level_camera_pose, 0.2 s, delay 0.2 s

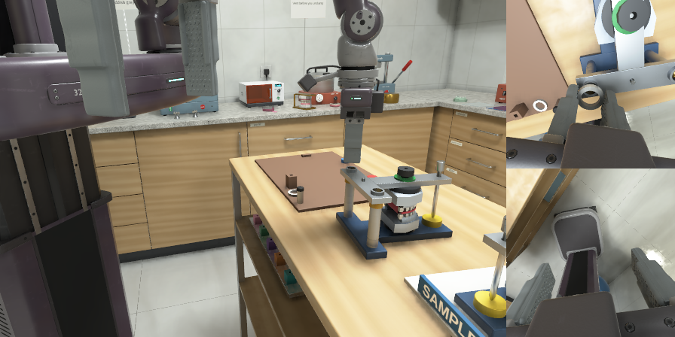R -69 22 255, 0 100 0, -44 0 -90, 94. L 180 183 600, 0 100 0, -27 0 -96, 30. Base. Camera 1187, -1 33 95, 100 3 0
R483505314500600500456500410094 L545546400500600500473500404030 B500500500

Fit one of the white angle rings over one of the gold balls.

L545547400500600500473500404000
